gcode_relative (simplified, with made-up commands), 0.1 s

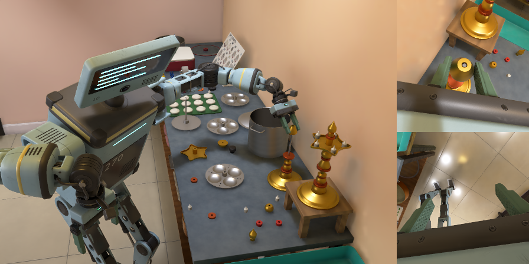R 373 -374 382, 0 0 -100, 0 -100 0, 110. L 561 562 284, 65 -36 -67, -49 -87 -2, 39. Base. Camera 994 -837 1169, -46 71 -54, 84 55 0

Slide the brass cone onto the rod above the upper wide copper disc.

T2 G91 G1 X-1.2 Y-0.3 Z-9.5 A0.2 B0.1 C0.0 S29.8
